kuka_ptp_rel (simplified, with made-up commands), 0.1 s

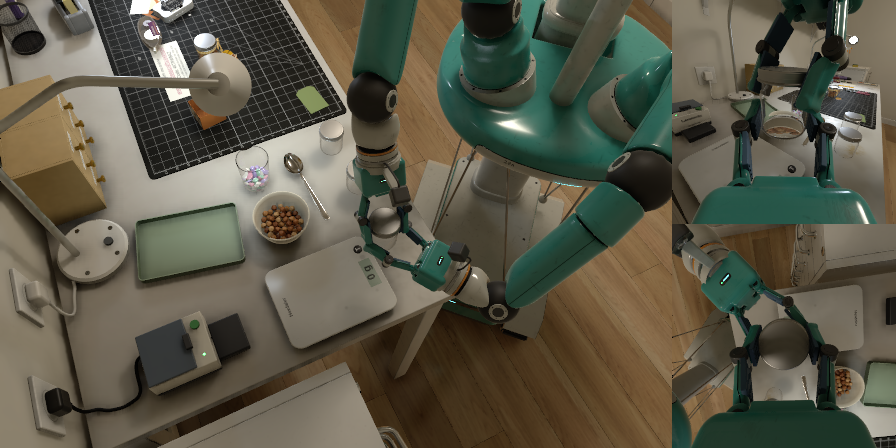R joints 10 22 108 2 30 125, 534 -249 950, 34 28 -90, 63 -77 0, 52. L joints -17 88 59 92 77 38, 529 -257 919, -13 -97 18, -99 14 2, 49. Torso joints 532. Camera 961 -189 1720, -46 -16 -87, -35 94 1

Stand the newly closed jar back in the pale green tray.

R: GRIP(42.7)
L: PTP_REL {A1 0.00, A2 0.02, A3 -0.06, A4 -0.06, A5 -0.08, A6 -0.06}
L: GRIP(84.5)
